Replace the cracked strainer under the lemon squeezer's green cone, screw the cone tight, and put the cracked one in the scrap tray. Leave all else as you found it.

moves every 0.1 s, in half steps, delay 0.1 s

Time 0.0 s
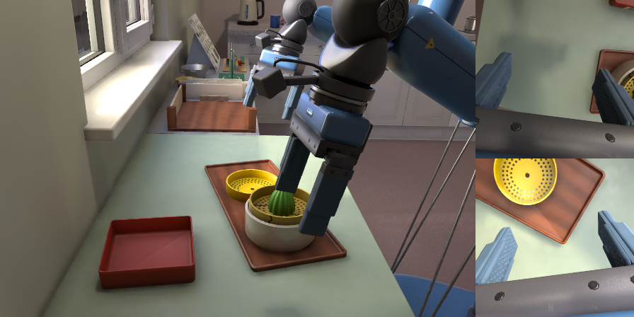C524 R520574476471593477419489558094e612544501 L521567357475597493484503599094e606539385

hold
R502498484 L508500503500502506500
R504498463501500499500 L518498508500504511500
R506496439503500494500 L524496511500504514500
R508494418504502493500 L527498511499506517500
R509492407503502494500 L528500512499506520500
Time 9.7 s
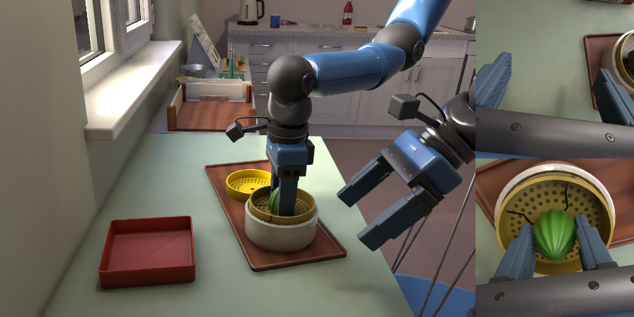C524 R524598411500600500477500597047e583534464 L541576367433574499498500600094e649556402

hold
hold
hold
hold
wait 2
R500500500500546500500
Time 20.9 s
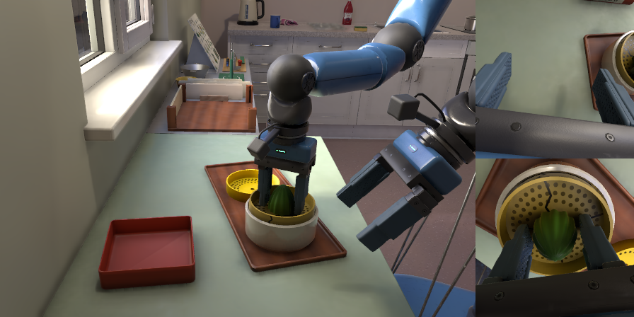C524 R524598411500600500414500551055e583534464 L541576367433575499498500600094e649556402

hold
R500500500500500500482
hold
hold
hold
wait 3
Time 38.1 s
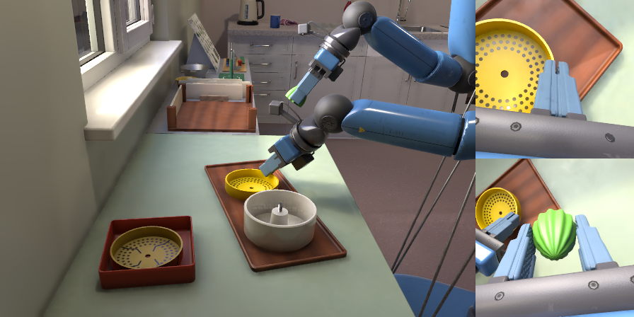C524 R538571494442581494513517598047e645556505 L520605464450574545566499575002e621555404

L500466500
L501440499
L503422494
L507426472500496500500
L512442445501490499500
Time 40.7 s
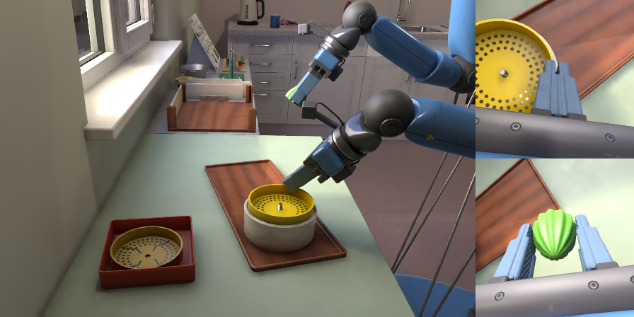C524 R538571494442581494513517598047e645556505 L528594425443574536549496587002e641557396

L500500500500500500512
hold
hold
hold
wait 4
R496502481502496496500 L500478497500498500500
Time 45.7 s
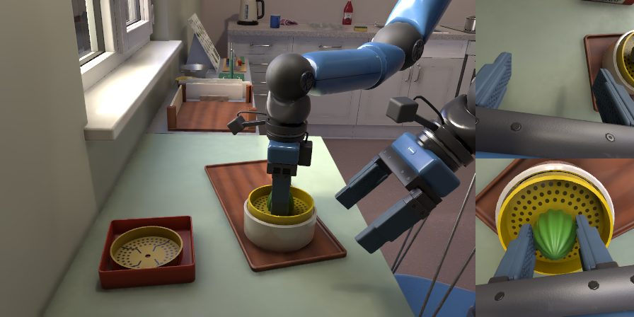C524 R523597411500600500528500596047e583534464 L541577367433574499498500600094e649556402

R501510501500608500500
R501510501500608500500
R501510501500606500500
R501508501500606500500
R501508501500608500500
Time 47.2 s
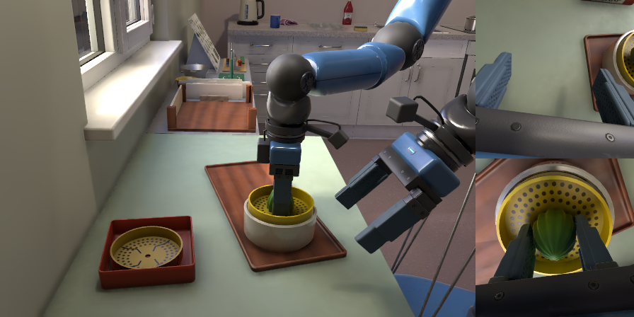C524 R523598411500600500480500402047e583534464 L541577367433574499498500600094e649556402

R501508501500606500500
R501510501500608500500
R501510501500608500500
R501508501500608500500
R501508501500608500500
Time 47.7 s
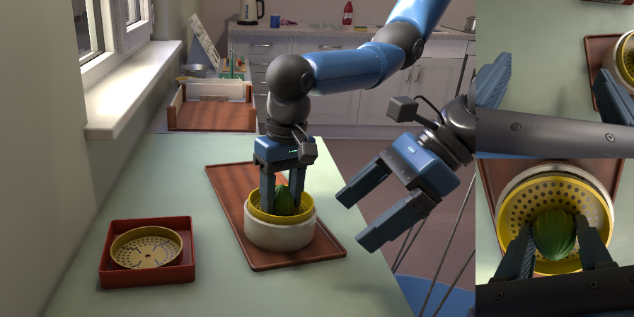C524 R523598411500600500406500465047e583534464 L541577367433574499498500600094e649556402

R501506501500608500500
R501504501500606500500
R501504501500600500510
R500504500500562500508
R500504500500522500500
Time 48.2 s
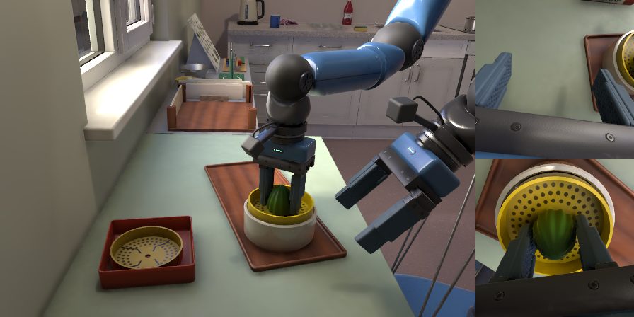C524 R523598411500600500417500555047e583534464 L541577367433574499498500600094e649556402

hold
hold
hold
hold
hold
hold
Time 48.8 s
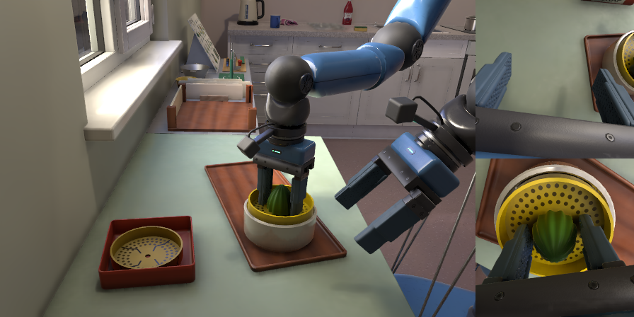C524 R523598411500600500419500559055e583534464 L541577367433574499498500600094e649556402

R500498500500454500500
R500498500500408500500
R500498500500394500500
R501496501500392500500
R501498501500390500500
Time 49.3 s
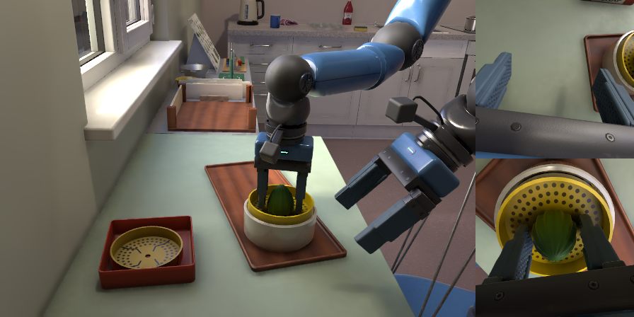C524 R523598411500600500400500508055e583534464 L541577367433574499498500600094e649556402

R500500500500390500500
R501500499500392500500
R501498499500392500500
R500500500500392500500
R499500501500392500500
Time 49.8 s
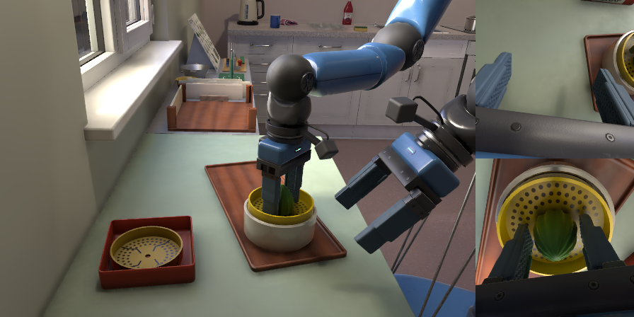C524 R523598411500600500435500424055e583534464 L541577367433574499498500600094e649556402

R499500501500392500500
R500498500500392500500
R501500501500390500500
R501500501500390500500
R500500500500392500500
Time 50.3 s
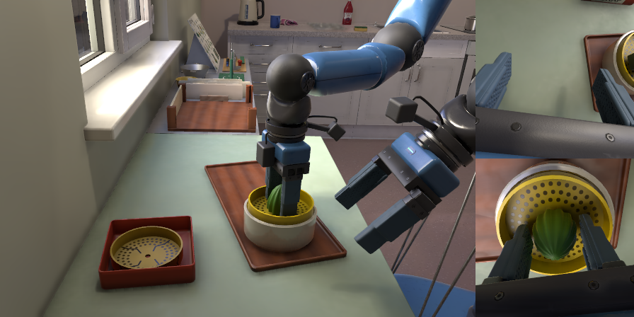C524 R523598411500600500542500409055e583534464 L541577367433574499498500600094e649556402

R500498500500392500500
R500498500500392500500
R500500500500392500500
R500500500500392500500
R500500500500392500500
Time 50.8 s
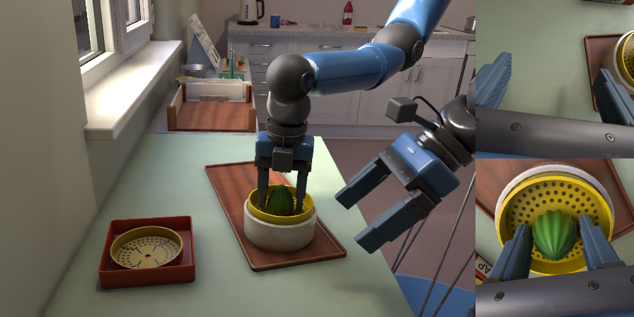C524 R523598411500600500600500491055e583534464 L541577367433574499498500600094e649556402

R501500499500392500500
R501498499500392500500
R500498500500390500500
R500500500500390500500
R500500500500392500500
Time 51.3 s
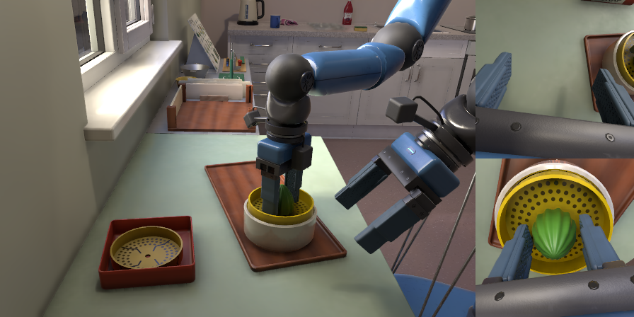C524 R523597411500600500558500582055e583534464 L541577367433574499498500600094e649556402

R500500500500392500500
R501500501500392500500
R501500501499400501500
R500500500499438501500
R500498500500478500500
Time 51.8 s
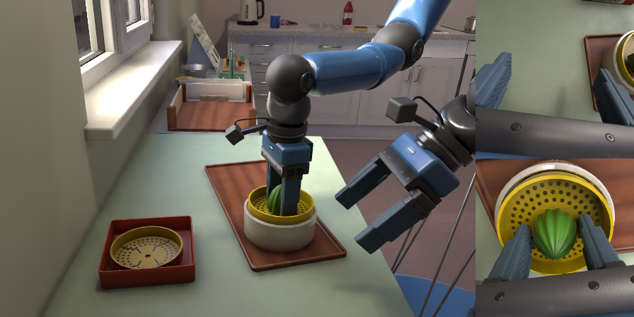C524 R523598411500600500461500592055e583534464 L541577367433574499498500600094e649556402

R500498500
R500500500500500500482
hold
hold
hold
hold
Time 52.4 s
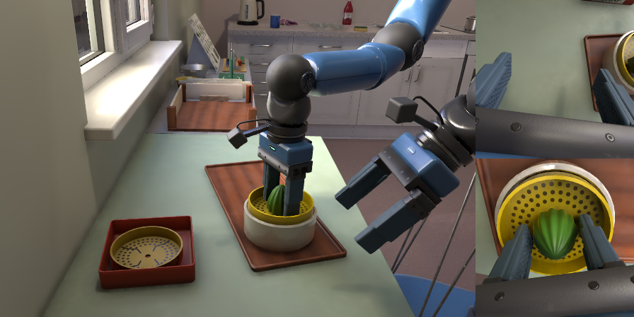C524 R523598411500600500452500588055e583534464 L541577367433574499498500600094e649556402

hold
hold
hold
R501504501500516500500
R501508501500536500500
R501508501500566500500
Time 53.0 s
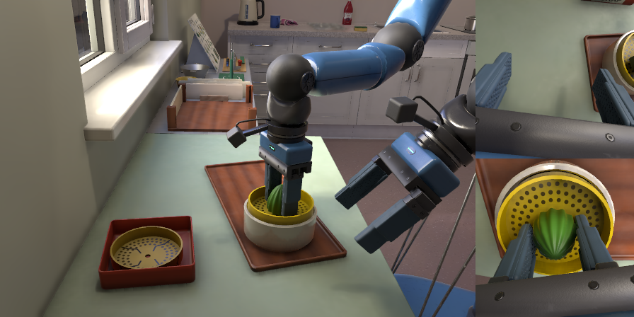C524 R523598411500600500460500592047e583534464 L541577367433574499498500600094e649556402

R501508501500594500500
R501508501500606500500
R501508501500606500500
R501508501500606500500
R501508501500608500500
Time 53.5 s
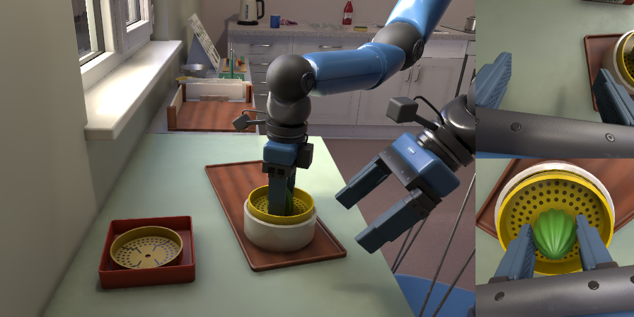C524 R523598411500600500547500588047e583534464 L541577367433574499498500600094e649556402

R501508501500608500500
R501508501500608500500
R501508501500608500500
R501508501500608500500
R501508501500606500500
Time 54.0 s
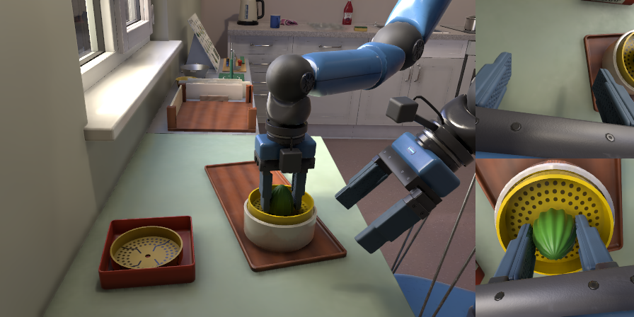C524 R523598411500600500600500506047e583534464 L541577367433574499498500600094e649556402

R503508503500606500500
R503508503500608500500
R503508503500608500500
R503508503500608500500
R503508503500608500500
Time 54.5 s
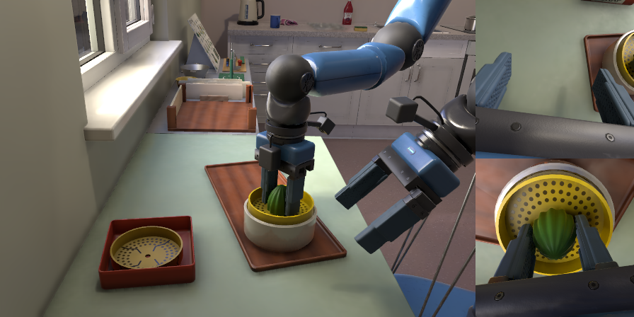C524 R523598411500600500558500419047e583534464 L541577367433574499498500600094e649556402

R503508503500606500500
R503508503500606500500
R503508503500608500500
R503508503500608500500
R503508503500608500500
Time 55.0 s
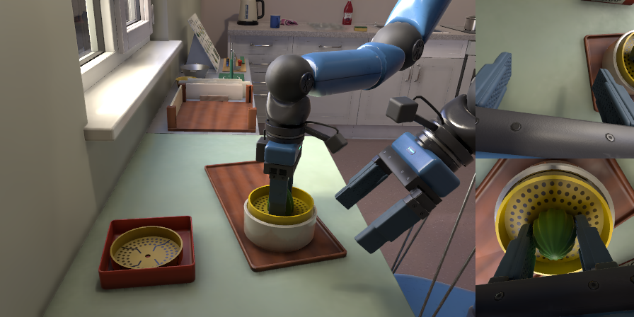C524 R523598411500600500461500408047e583534464 L541577367433574499498500600094e649556402

R503508503500608500500
R503508503500608500500
R504508502500606500500
R504508502500606500500
R503506500500608500500
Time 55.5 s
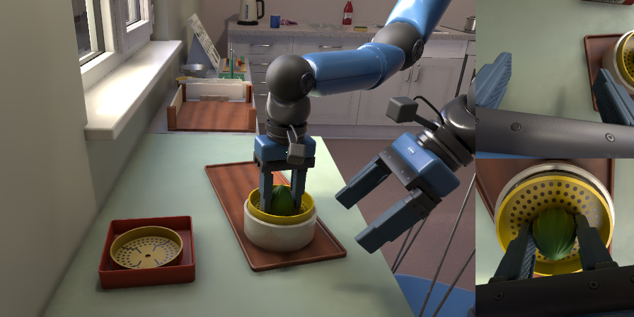C524 R523598411500600500401500484047e583534464 L541577367433574499498500600094e649556402

R503504500500608500500
R501504501500600500510
R501502501500562500508
R501502501500522500500
hold
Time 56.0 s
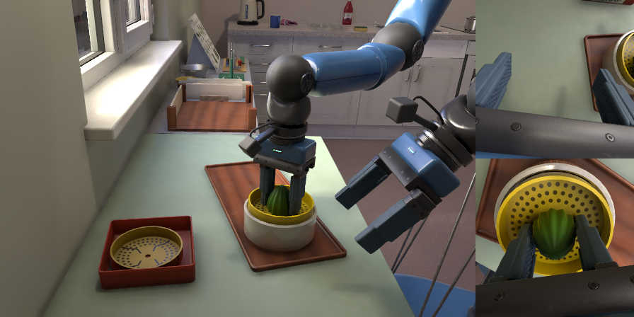C524 R523598411500600500419500559053e583534464 L541577367433574499498500600094e649556402

hold
hold
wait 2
R500500500500454500500
R499498499500408500500
R499498499500392500500
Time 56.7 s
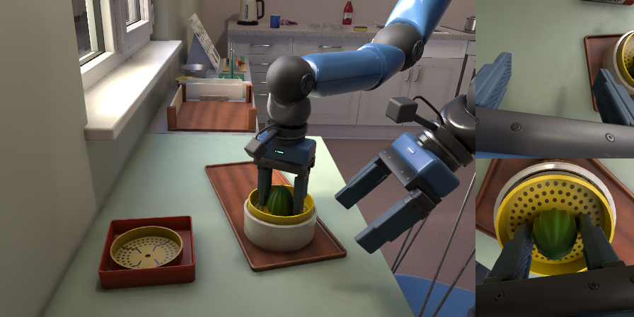C524 R523598412500600500407500538055e583534464 L541577367433574499498500600094e649556402

R500498500500392500500
R501498501500392500500
R500500500500392500500
R500500500500392500500
R500498500500390500500
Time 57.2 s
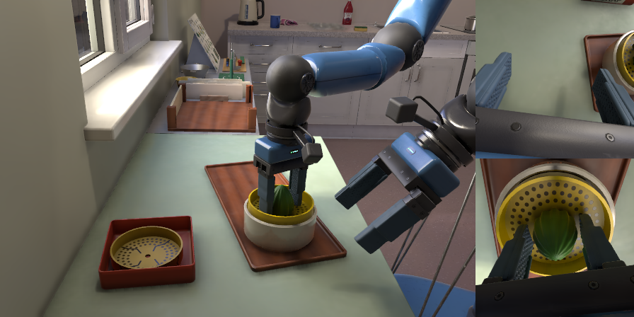C524 R523598411500600500420500440055e583534464 L541577367433574499498500600094e649556402

R501500499500390500500
R500500500500392500500
R500500500500392500500
R500500500500392500500
R500500500500392500500
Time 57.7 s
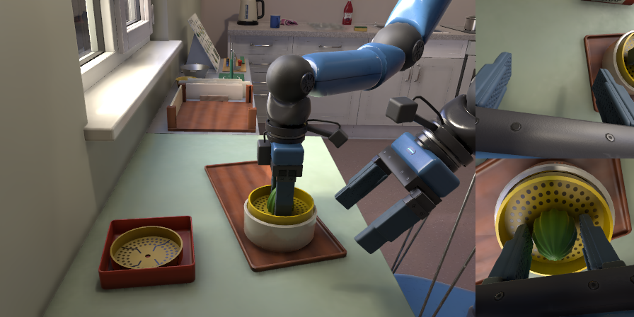C524 R523598411500600500512500401055e583534464 L541577367433574499498500600094e649556402

R500498500500392500500
R500498500500392500500
R500500500500392500500
R501500501500390500500
R501500501500390500500
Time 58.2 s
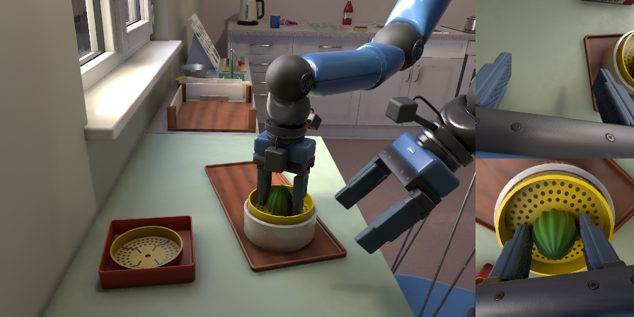C524 R523598411500600500592500460055e583534464 L541577367433574499498500600094e649556402

R500500500500392500500
R500498500500392500500
R500498500501392501500
R500500500500392500500
R501500499500390500500
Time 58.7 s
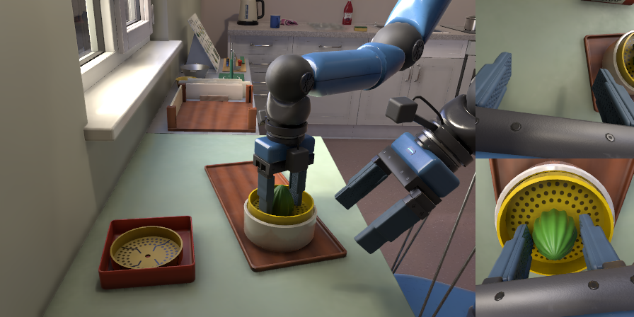C524 R523598411500600500580500559055e583534464 L541577367433574499498500600094e649556402

R500500500500390500500
R501500501500392500500
R500500500500392500500
R500500500500392500500
R500498500500400500500
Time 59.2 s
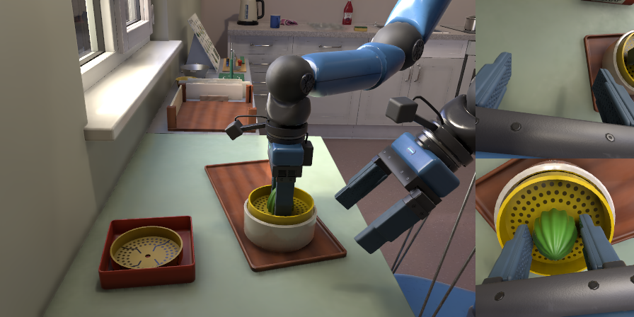C524 R523598411500600500489500599055e583534464 L541577367433574499498500600094e649556402

R500500500500438500500
R500500500500478500500
hold
R500498500500500500482
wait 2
R501500501
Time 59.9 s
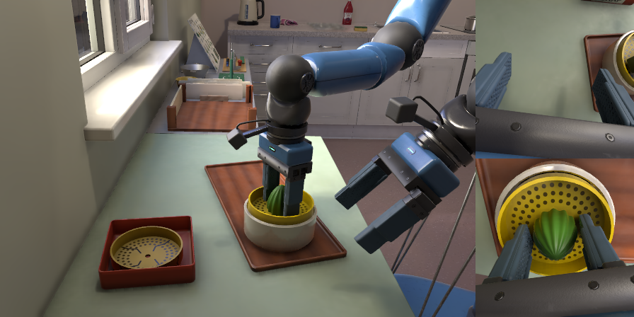C524 R523598411500600501452500588055e583534464 L541577367433574499498500600094e649556402

hold
hold
hold
hold
hold
hold
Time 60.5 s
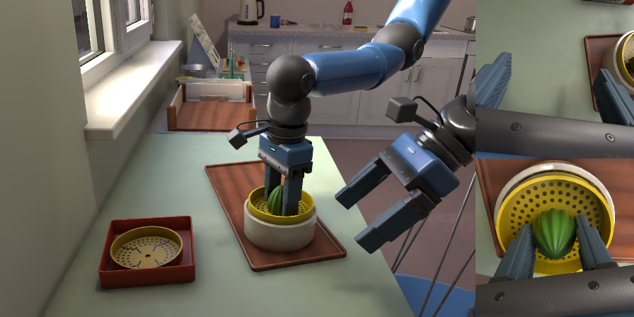C524 R523598411500600501452500588047e583534464 L541577367433574499498500600094e649556402

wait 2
R500504500500516500500
R501508501500538500500
R501508501500568500500
R501508501500594500500
R501510501500604500500
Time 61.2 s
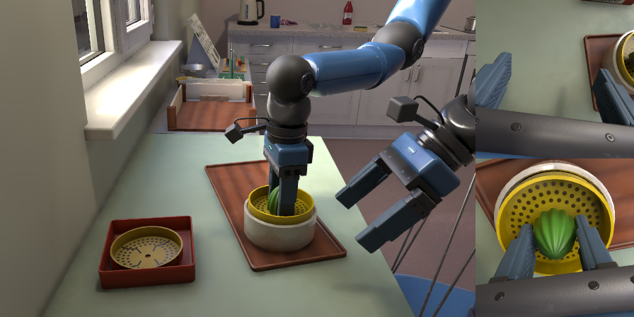C524 R523598411500600500489500599047e583534464 L541577367433574499498500600094e649556402

R501510501499606501500
R501510501500608500500
R501510501500608500500
R501510501500608500500
R501508501500608500500
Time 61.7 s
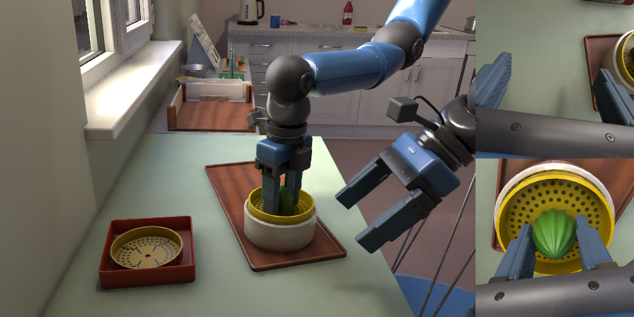C524 R523598411500600500572500570047e583534464 L541577367433574499498500600094e649556402

R501510501501608501500
R501510501501608501500
R501510501501608501500
R503510503501608501500
R503512503500608500500
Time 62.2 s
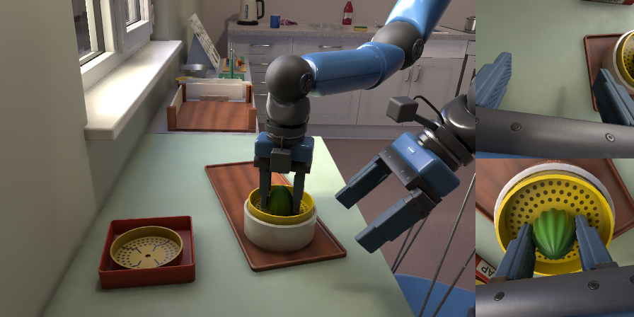C524 R523598411500600500594500465047e583534464 L541577367433574499498500600094e649556402

R503512503500606500500
R503512503501606499500
R503512503501608499500
R503514503501608499500
R503514503501608499500
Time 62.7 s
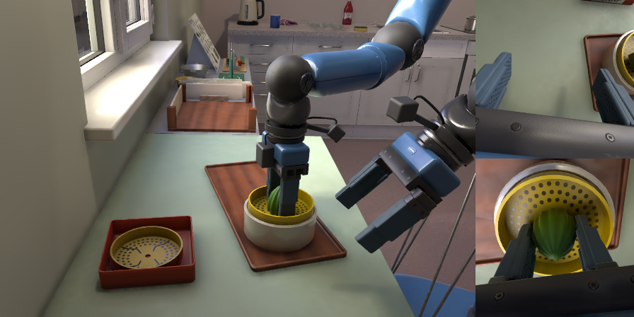C524 R523598411500600500520500402047e583534464 L541577367433574499498500600094e649556402

R504514504501608499500
R504514504501608499500
R504514504501606499500
R504514502501606499500
R504514502501608499500
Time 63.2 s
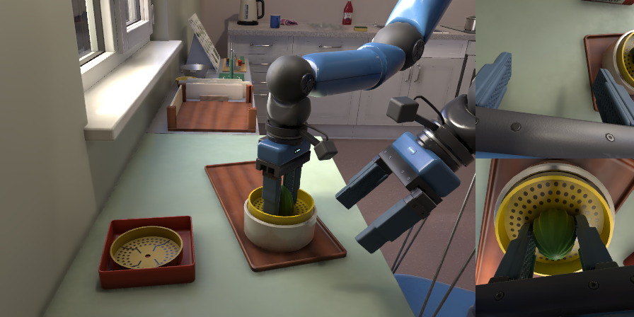C524 R523598411500600500427500431047e583534464 L541577367433574499498500600094e649556402

R504514502499608499500
R504514502499608499500
R504514502499608499500
R504514502499606499500
R504512502499600499500
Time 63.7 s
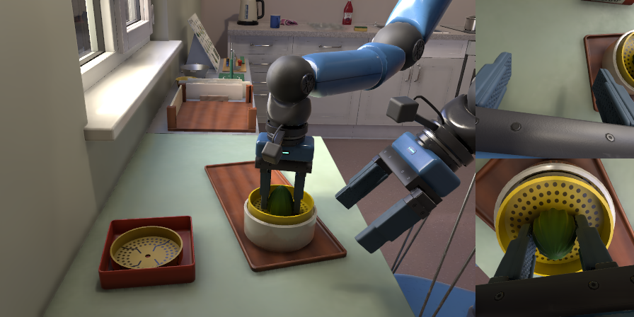C524 R523598411500600500403500526047e583534464 L541577367433574499498500600094e649556402

R499500499500486500500
R497500500
hold
hold
hold
R503508503500510500500
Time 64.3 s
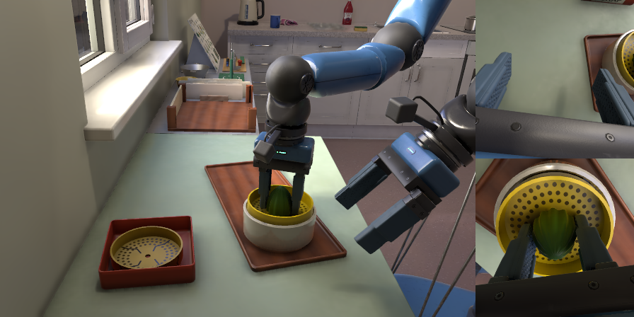C524 R523598411500600500404500529047e583534464 L541577367433574499498500600094e649556402

R504512504500518500500
R503514503500528500500
R504514502500534500500
R501514501500524500500
R501514501
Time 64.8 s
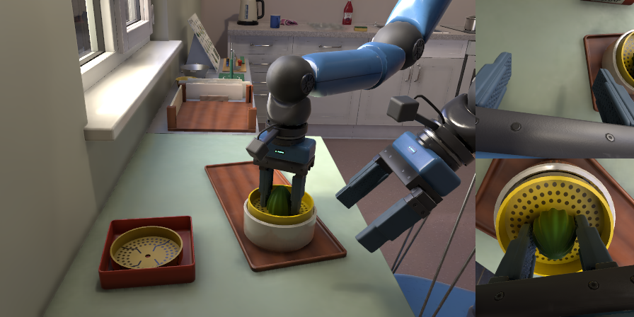C524 R523598411500600500410500543047e583534464 L541577367433574499498500600094e649556402

hold
hold
R501508501
R501502501500504500512
R501500501
hold
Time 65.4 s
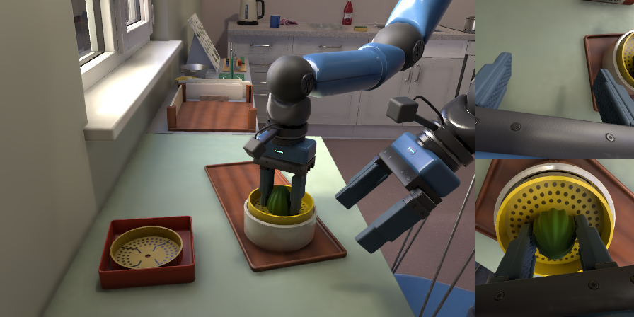C524 R523598411500600500413500549047e583535464 L541577367433574499498500600094e649556402

hold
hold
hold
R500496500
R500480500
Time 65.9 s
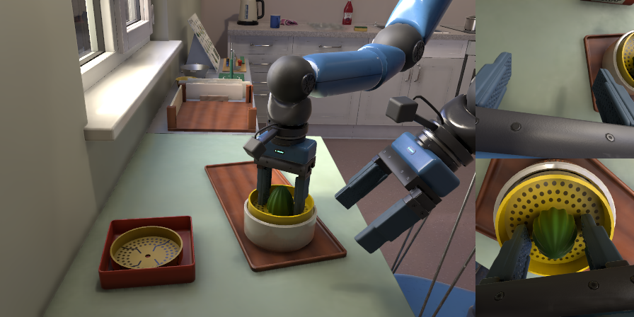C524 R523598412500600500413500550059e584535464 L541577367433574499498500600094e649556402

R500458500
R499438501497500506500
R497426508494502511535
R495436530490504518500
R491452552485504525500
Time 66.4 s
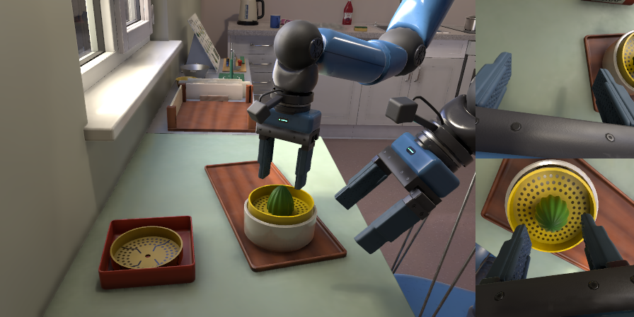C524 R523583413493600496414496551059e585537466 L541577367433574499498500600094e649556402

R492468568482506528500
R493476575481506529500
R492482576481506529500
R491484572482506528500
R494484558487504524500
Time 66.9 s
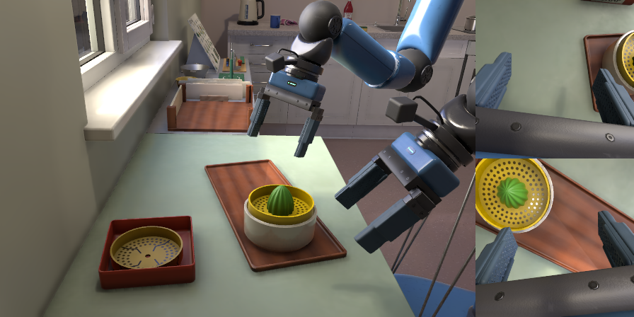C524 R520575432467592480420483557094e600550483 L541577367433574499498500600094e649556402

R496488542491502517500
R496494523494502508500
R498500507
hold
hold
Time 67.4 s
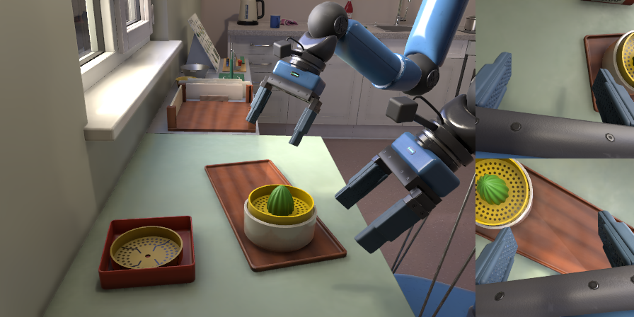C524 R520573440457587475423479560094e608554492 L541577367433574499498500600094e649556402

hold
hold
hold
hold
hold
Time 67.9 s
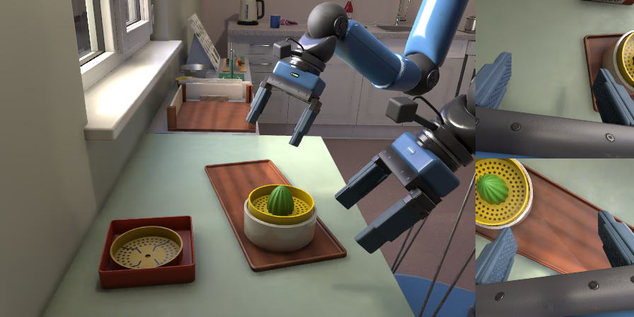C524 R520573440457587475423479560094e608554492 L541577367433574499498500600094e649556402

hold
hold
hold
hold
hold
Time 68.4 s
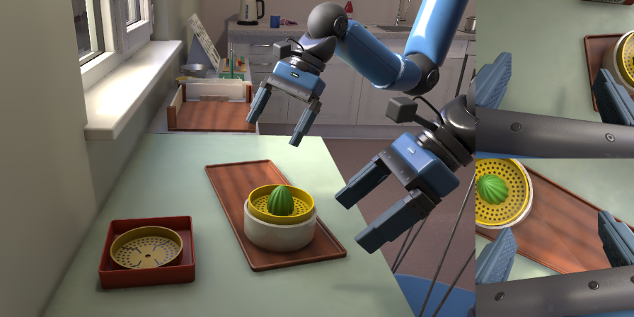C524 R520573440457587475423479560094e608554492 L541577367433574499498500600094e649556402

done
